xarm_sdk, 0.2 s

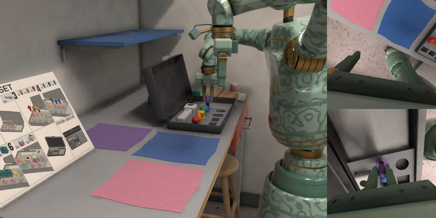R 412 -145 71, 0 0 -100, -98 21 0, 20. L 383 376 267, 0 0 -100, 0 -100 0, 110. Base. Camera 438 1433 469, 11 -96 -27, -99 -11 -1
right.set_servo_cartesian([412.3, -145.0, 71.4, -179.9, 0.0, -102.0])
right.set_gripper_position(155)
left.set_servo_cartesian([383.4, 376.2, 266.7, 180.0, 0.0, 0.1])
left.set_gripper_position(850)
base.move(0.0, 0.0, 0.0)

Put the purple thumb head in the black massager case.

right.set_servo_cartesian([412.8, -145.4, 64.7, -179.8, 0.0, -102.0])
right.set_gripper_position(138)
left.set_servo_cartesian([383.3, 376.3, 266.8, 180.0, 0.0, 0.1])
base.move(0.0, -0.1, 0.0)
